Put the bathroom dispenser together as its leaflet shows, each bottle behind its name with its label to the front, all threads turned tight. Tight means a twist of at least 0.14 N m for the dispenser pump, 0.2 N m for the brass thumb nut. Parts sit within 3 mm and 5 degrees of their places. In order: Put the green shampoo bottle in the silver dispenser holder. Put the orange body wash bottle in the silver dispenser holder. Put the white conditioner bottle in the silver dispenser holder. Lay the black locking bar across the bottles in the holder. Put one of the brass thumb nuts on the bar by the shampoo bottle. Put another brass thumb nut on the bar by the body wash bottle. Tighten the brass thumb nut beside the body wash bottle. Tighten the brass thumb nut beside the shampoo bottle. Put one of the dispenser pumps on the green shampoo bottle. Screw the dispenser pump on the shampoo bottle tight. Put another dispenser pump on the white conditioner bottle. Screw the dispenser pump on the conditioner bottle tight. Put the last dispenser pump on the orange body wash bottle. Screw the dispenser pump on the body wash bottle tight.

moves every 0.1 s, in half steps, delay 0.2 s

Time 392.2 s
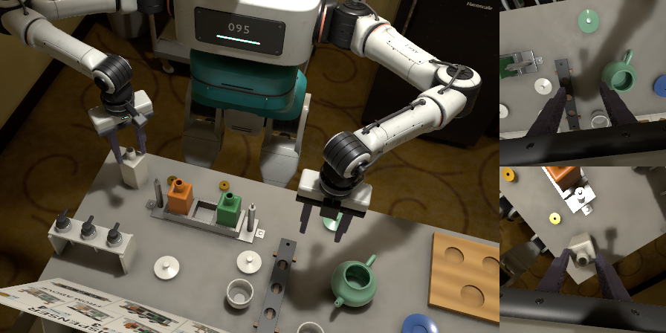C553 R440749440500600501415500448048e380680483 L548733381500600500596500473061e607672427

hold
R500500500498500501460
R500500500500500500460
R500500500500500500460
hold
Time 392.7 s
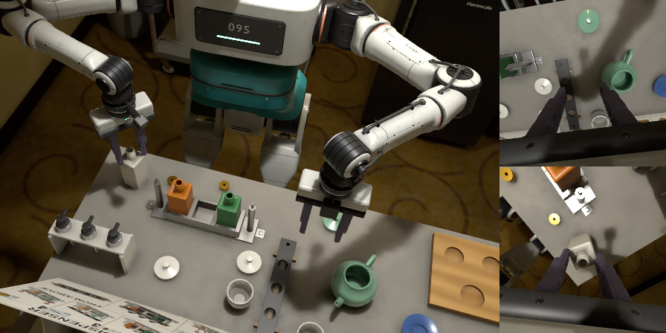C553 R441750440500600500415500448048e380680483 L548733381500600500596500473061e607672427

R500500500500500500460
R500500500500500500475
hold
hold
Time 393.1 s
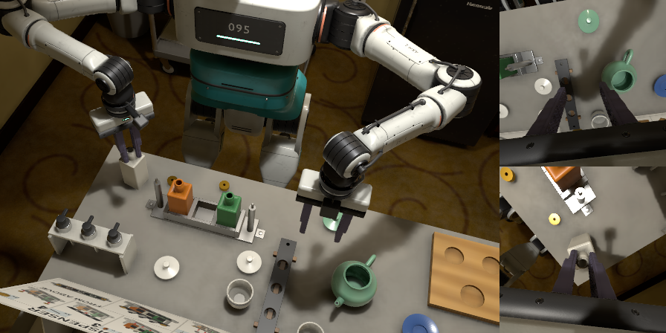C553 R441750440500600500415500448021e380680483 L548733381500600500596500473061e607672427

R500480500
R500446500
R500412500e503458505
R500390500
R507382496500506500500
